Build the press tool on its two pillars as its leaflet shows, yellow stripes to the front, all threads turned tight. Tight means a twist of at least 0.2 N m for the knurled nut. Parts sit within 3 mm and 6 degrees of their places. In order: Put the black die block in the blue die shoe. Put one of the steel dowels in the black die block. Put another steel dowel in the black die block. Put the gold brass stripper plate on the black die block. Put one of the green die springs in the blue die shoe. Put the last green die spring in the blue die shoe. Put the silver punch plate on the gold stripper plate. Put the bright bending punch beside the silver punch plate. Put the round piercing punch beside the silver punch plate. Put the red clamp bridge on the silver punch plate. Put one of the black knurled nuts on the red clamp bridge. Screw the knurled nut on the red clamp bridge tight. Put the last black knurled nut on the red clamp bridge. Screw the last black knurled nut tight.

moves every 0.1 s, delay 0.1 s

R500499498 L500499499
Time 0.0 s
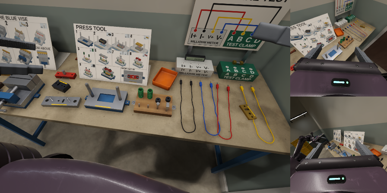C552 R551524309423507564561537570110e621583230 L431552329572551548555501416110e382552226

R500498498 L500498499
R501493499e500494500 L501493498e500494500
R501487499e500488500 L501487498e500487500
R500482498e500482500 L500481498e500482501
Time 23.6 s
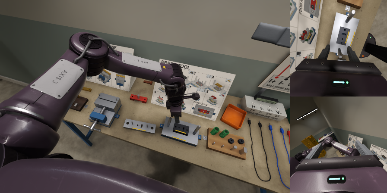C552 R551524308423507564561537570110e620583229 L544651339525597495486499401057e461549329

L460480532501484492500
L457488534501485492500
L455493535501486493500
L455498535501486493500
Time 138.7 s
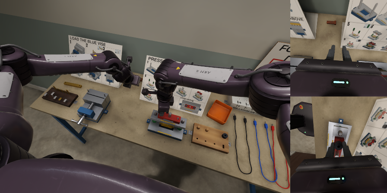C552 R525649341500600500508500600025e569545291 L488641387518584551594500467024e413553318

hold
hold
R500500498
R500501499
R500501499
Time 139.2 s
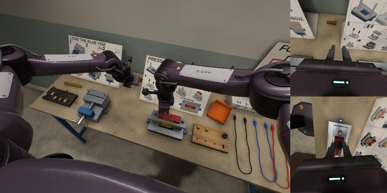C552 R525649341500600500508500600025e569546291 L488641387518584551594500467024e413553319

R500501499
R500502498
R501503498
R501503498
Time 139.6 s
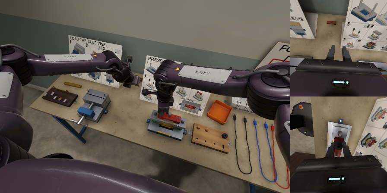C552 R525650342500600500508500600025e568546291 L488641387518584551594500467024e413553318

R501503498
R501503498
R501503498
hold
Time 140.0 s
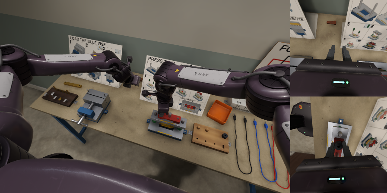C552 R525652342500600500508500600025e568547291 L488641387518584551594500467024e413553319

hold
hold
R501503498500521500500
R501503498500543500500
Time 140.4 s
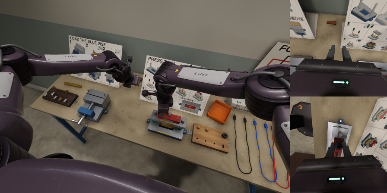C552 R525652342500600500508500600025e568547291 L488641387518584551594500467024e414553319

R501503498500550500500
R501503498500551500500
R501503498500551500500
R501503498500551500500
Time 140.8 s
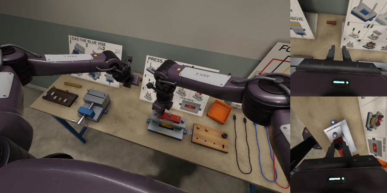C552 R525652342500600500571500571025e569553291 L488641387518584551594500467024e413553319

R501503498500551500500e496508500
R501503498500551499500e494502500
R501503498501551499500e495502501
R501503498501551500500e497502501
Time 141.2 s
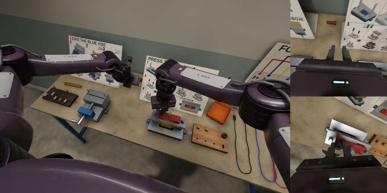C552 R525652342501600499600499501025e570556290 L488641387518584552594500467024e413553319

R501503498500551500500e497502500
R501503498500551500500e495504501
R500503498501551500500e496503501
R500503498501551500500e495501502
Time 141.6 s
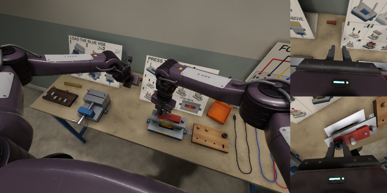C552 R525652342501600500572499431025e570556290 L488641387518584551594500467024e413553319

R500503499500551500500
R500503499500551500500e494504501 L500499499
R500503499501551500500e496501501
R500503499501551500500e496503501
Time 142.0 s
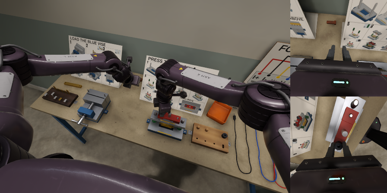C552 R525652342501600500502499400025e570557290 L488641387518584552594500467024e413553319

R500503499500551500500e496503500
R500503499500551500500e496502500
R500503499501551500500e498502500
R500503499501551500500e498502500
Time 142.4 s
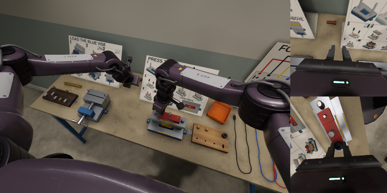C552 R525652342501600499431500427025e569556291 L488641387518584551594500467024e413553319

R501503500501551500500e496504501
R501503500501551500500e496503501
R501503500501551500500
R501503500501548499500
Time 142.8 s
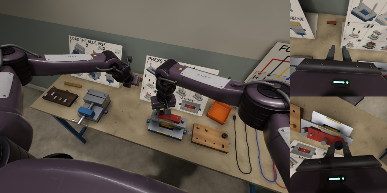C552 R525652342501600499400501496025e570557291 L488641388518584552594500467024e413553319

R501503500501530500500
R501503500501511500500
hold
hold
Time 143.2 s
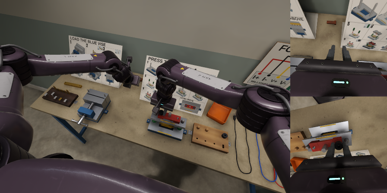C552 R525652342501600499409501541025e570560290 L488641387518584551594500467024e413553319

R501499499500500500500
hold
hold
hold
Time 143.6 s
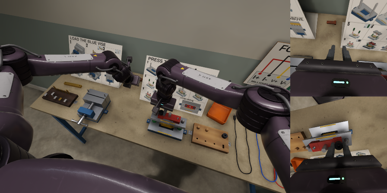C552 R525652342500600499409501541025e570560289 L488641387518584551594500467024e413553319

R501499498
hold
hold
hold
R501499498500500500510
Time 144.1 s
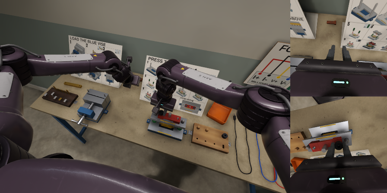C552 R525652342501600499409501541025e571560289 L488641387518584551594500467024e413553319

R501499498500500500508
hold
hold
hold
R501500499500486500500
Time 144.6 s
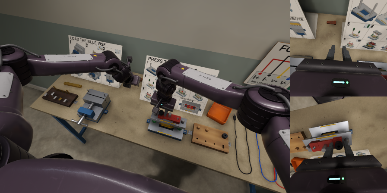C552 R525652342501600499409501541033e571560289 L488641387518584551594500467024e413553318

R501502499500465500500
R500502499500453500500
R500501498500450500500
R500499498500449500500e493487503
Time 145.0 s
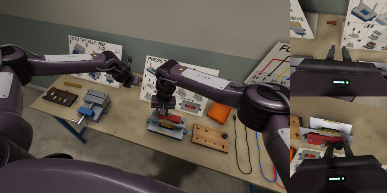C552 R525653342501600499400501498033e570558290 L488641387518584551594500467024e413553318

R501499499500449500500
R501499498500450501500
R501499498499450501500e492486501
R502499498500449500500
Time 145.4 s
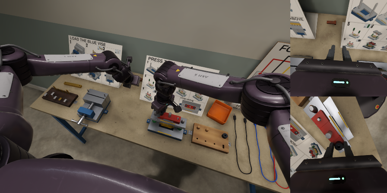C552 R525653342501600500431500428033e569552291 L488641387518584551594500467024e413553318

R500499498500449500500
R501499498500450500500
R501499499500450500500e495500501
R501499499500450500500e498506501
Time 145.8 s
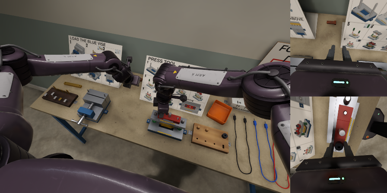C552 R525653342501600500502500400033e566545291 L488641387518584551594500467024e413553318

R501500498500450500500e498504500
R501499498500449500500e496499501
R501499498499449500500e495502500
R500499498499449500500e496503501
